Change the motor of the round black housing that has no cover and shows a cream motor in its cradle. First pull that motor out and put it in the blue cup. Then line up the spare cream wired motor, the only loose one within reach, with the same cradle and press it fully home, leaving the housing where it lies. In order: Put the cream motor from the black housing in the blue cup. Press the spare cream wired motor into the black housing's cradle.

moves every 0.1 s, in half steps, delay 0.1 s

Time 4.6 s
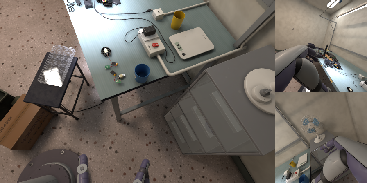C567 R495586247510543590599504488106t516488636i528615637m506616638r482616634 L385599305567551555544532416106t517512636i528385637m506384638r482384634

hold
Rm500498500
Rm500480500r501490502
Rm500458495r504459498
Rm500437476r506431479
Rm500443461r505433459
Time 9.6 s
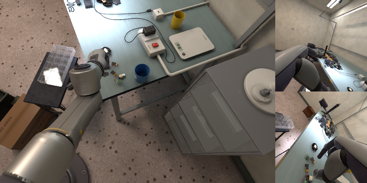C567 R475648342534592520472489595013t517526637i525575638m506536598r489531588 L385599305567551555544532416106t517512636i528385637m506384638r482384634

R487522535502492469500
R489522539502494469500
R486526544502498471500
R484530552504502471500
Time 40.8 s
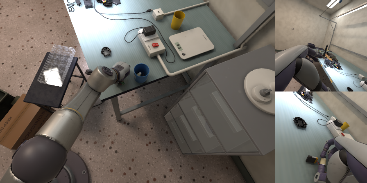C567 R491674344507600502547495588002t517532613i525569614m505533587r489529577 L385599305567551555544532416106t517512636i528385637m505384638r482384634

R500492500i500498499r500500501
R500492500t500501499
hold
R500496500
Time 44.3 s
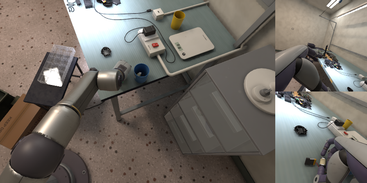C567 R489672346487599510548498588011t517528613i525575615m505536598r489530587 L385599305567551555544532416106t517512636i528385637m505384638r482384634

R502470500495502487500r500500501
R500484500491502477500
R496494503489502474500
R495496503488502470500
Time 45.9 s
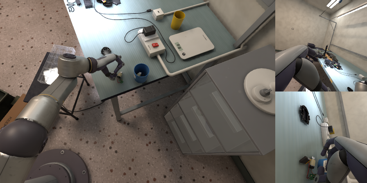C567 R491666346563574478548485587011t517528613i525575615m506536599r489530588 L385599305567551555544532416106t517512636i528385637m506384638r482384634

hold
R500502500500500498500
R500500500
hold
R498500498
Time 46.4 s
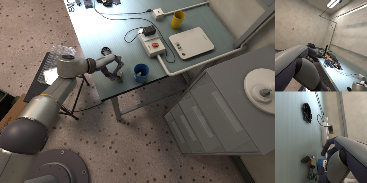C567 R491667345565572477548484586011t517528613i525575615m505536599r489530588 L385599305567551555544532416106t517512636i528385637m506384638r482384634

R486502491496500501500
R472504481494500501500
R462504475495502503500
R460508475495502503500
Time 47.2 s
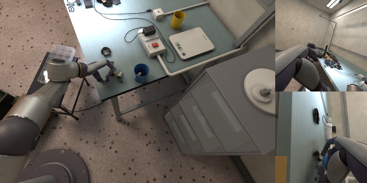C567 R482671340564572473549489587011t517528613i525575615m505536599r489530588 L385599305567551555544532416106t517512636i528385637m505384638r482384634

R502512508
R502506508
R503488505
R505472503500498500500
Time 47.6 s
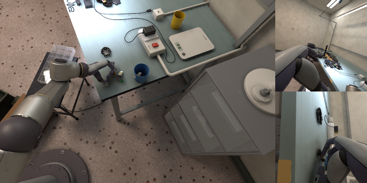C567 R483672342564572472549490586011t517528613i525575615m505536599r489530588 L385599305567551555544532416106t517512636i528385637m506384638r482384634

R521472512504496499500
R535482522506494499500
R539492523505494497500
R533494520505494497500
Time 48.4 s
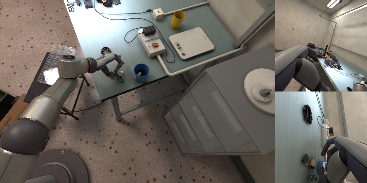C567 R492667347566572479544485588011t517528613i525575615m506536599r489530588 L385599305567551555544532416106t517512636i528385637m505384638r482384634

R500506500496500501500
R502512500493500504500
R502514500491500504500
R502514498491500504500
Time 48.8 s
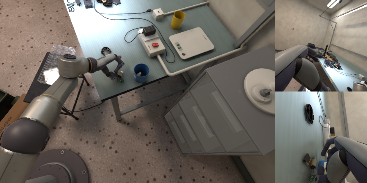C567 R492668347565572476545489589011t517528613i525575615m506536599r489530588 L385599305567551555544532416106t517512636i528385637m506384638r482384634

R500514498493500504500
R502514498494500501500
R502512500
R502512500
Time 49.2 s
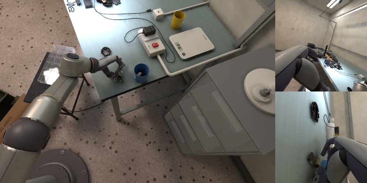C567 R492671346564572473545494589011t517528613i525575615m506536599r489530588 L385599305567551555544532416106t517512636i528385637m506384638r482384634

hold
hold
hold
R500500500505500497500
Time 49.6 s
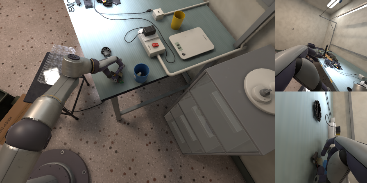C567 R492672346564572473545494589011t517528613i525575615m505536599r489530588 L385599305567551555544532416106t517512636i528385637m506384638r482384634

R498500498511500494500
R500500498511500494500
R500502498509498494500
hold
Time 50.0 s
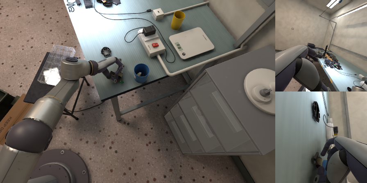C567 R492672346567571478544486589011t517528613i525575615m505536599r489530588 L385599305567551555544532416106t517512636i528385637m505384638r482384634

hold
hold
R500502500500496500500t501505500i500495500
R500502498500492500500
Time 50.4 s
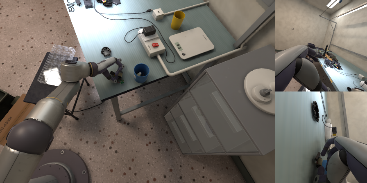C567 R492673346568570479543485589011t517528613i525575615m506536599r489530588 L385599305567551555544532416106t517512636i528385637m505384638r482384634

R500500498500492502500i499495500
Rt500502500i500495500
R502500500500500500500t500502500i500495500
Rt500498500i500499499
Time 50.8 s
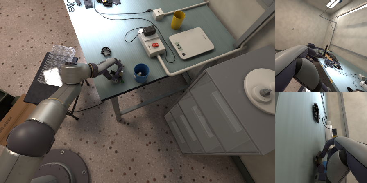C567 R492673346568571482539485591004t517532613i525569615m506536599r489530588 L385599305567551555544532416106t517512636i528385637m506384638r482384634

Rt500501499i500497497m500499497r500499497
Rt501502498m500498495r500498495
Rm500498495r500498495
Rt500504499i499495498m500498495r500499495
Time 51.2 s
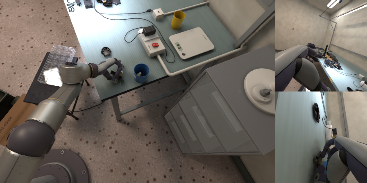C567 R492673346568571482539485591003t518532613i525569614m505535595r489529585 L385599305567551555544532416106t517512636i528385637m506384638r482384634

Rm500498495r500499495
Rt500503499m500498495r500499495
Rm500498495r500499495
Rm500499495r500499495
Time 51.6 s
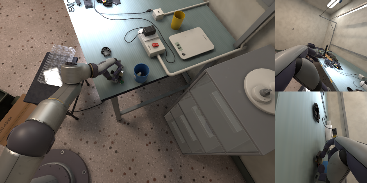C567 R492673346568571482539485591001t518532613i525569615m505532589r489528578 L385599305567551555544532416106t517512636i528385637m505384638r482384634

Rm500499495r500499495
Rm500499495r500500496
R500500500
R500498500m500500497r500501497
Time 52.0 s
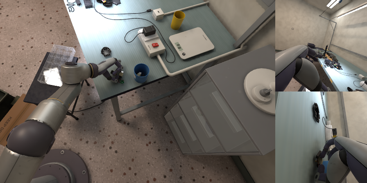C567 R492673346568571482539485591001t518532613i525569615m505531582r489527573 L385599305567551555544532416106t517512636i528385637m505384638r482384634

R500496500
R500494500i500494497m500501498
R500494500
R500492500
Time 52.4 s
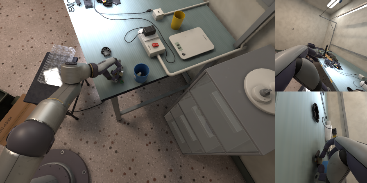C567 R492672346568571482539485591001t518532613i525569615m506531580r489528570 L385599305567551555544532416106t517512636i528385637m505384638r482384634

R500490500
R500488500
R500486500
R500484500
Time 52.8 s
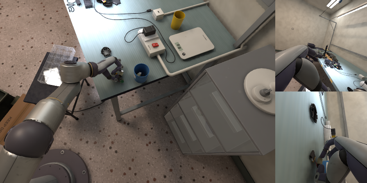C567 R492670346568571482539485591001t518532613i525569615m505532579r489528570 L385599305567551555544532416106t517512636i528385637m506384638r482384634

R498486500
R498492500
hold
hold
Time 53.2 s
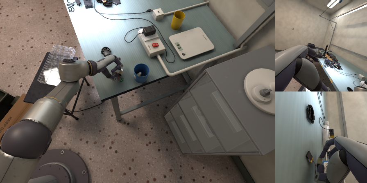C567 R492667346568571482539485591001t518532613i525569615m506532579r489528570 L385599305567551555544532416106t517512636i528385637m505384638r482384634

R493498507500492500500
R485498515500484498500
R480500520502480498500
R476502523502476498500
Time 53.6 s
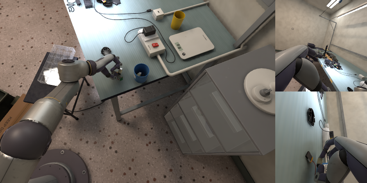C567 R490667348570570487532485593001t518532613i525569615m506532579r489528570 L385599305567551555544532416106t517512636i528385637m505384638r482384634

R474500524502474498500
R472500524502474498500
R474500524502474498500
R476500523500474498500
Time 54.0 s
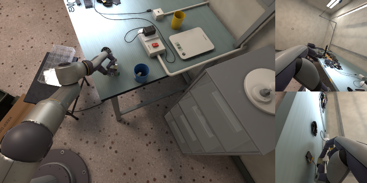C567 R484667354573568502513483598001t518532613i525569615m505532579r489528570 L385599305567551555544532416106t517512636i528385637m506384638r482384634

R478498525502476498500
R476498525502476498500
R476500525502474498500
R476498525502474498500
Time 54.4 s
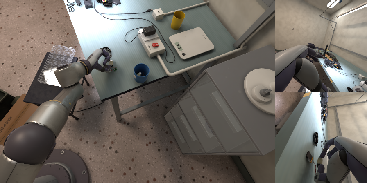C567 R478667360573566516494483598001t518532613i525569615m505532579r489528570 L385599305567551555544532416106t517512636i528385637m506384638r482384634

R477500527502474498500
R476500531502474498500
R474500546500482498500
R473500558500490498500
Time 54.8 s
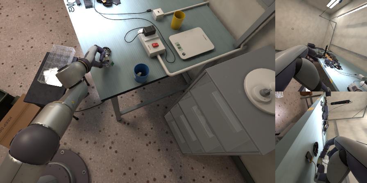C567 R473666368570564530475483595001t518532613i525569615m505532579r489528570 L385599305567551555544532416106t517512636i528385637m505384638r482384634

R476500556
R488500543
R493498524
R498500509
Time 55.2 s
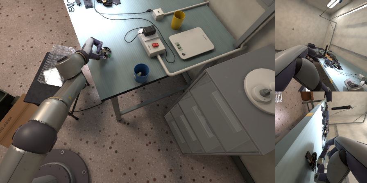C567 R469666378570564532472483595001t518532613i525569615m505532579r489528570 L385599305567551555544532416106t517512636i528385637m505384638r482384634

hold
hold
hold
hold
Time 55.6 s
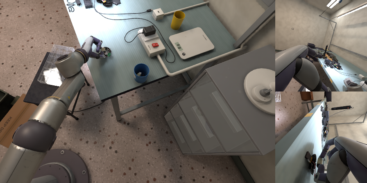C567 R469666379570564532472483595001t518532613i525569615m506532579r489528570 L385599305567551555544532416106t517512636i528385637m505384638r482384634

R502506502498498502500
R505510503496498503500
R507512505496498503500
R507508507
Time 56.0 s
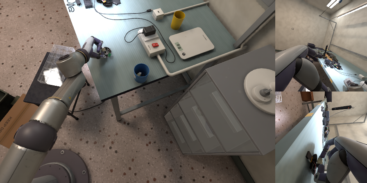C567 R469668379568566532472484595001t518532613i525569615m506532579r489528570 L385599305567551555544532416106t517512636i528385637m505384638r482384634

R509508506
R509504504
hold
hold
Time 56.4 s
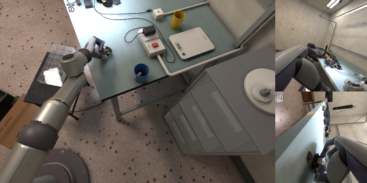C567 R471669380568566532471484594001t518532613i525569615m506532579r489528570 L385599305567551555544532416106t517512636i528385637m505384638r482384634

hold
R502502502500496500500t499502499i500494496m500500499
R505502503500492500500
R505502503500492500500
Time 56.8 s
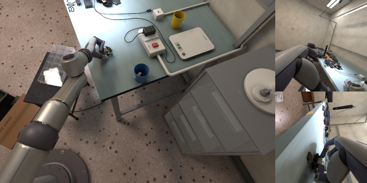C567 R472669381567566533469484594001t518532613i525568615m506532579r489528570 L385599305567551555544532416106t517512636i528385637m505384638r482384634

R503502504500494500500
R504504501500496500500
R504504501
R504504501
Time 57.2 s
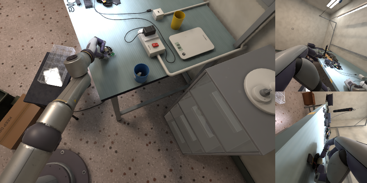C567 R472670381566566536465485593001t517532613i525568615m506532578r489528570 L385599305567551555544532416106t517512636i528385637m505384638r482384634

R502504502
hold
R500504500
hold
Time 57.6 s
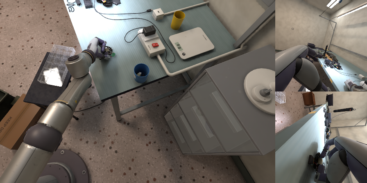C567 R473671381566566536465484593001t517532613i525568615m506532578r489528570 L385599305567551555544532416106t517512636i528385637m506384638r482384634

hold
hold
hold
R498500500
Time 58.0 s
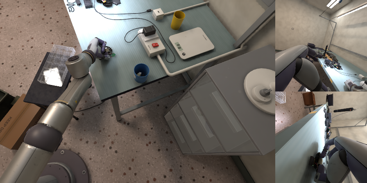C567 R473671381566566536465484593001t517532613i525568615m506532578r489528570 L385599305567551555544532416106t517512636i528385637m506384638r482384634

hold
R496500499
R496500499
R496500499
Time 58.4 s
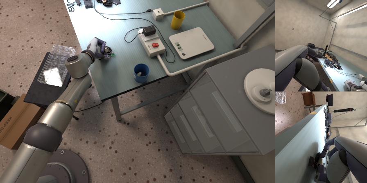C567 R472671381566566536465484593001t517532613i525568615m505532578r489528570 L385599305567551555544532416106t517512636i528385637m505384638r482384634

R494502499
R496500499
hold
hold
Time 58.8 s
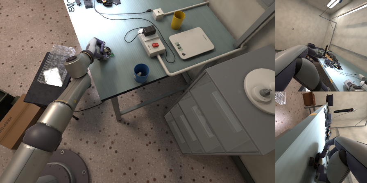C567 R471671381566566536465484593001t517532613i525568615m506532578r489528570 L385599305567551555544532416106t517512636i528385637m505384638r482384634

hold
Rt500501499i500497498
R500502500t499500500i500501500
Rt500499500
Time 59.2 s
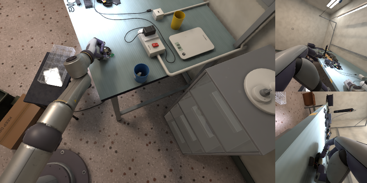C567 R471671381566566536465484593001t517532613i525569615m505532578r489528570 L385599305567551555544532416106t517512636i528385637m506384638r482384634

Rt500498500i500502500
Rt500497500i500504500m500500504r500500504
Rt500499500i500503500m500501510r500501509
hold
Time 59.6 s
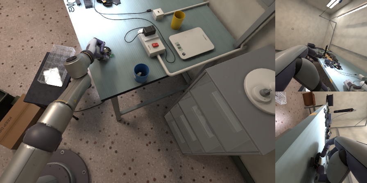C567 R471671381566566536465484593006t517530613i525572615m505532583r489528574 L385599305567551555544532416106t517512636i528385637m505384638r482384634

hold
Ri500500499m500502506r500501505
Rm500503507r500501506
Rm500503508r500501507
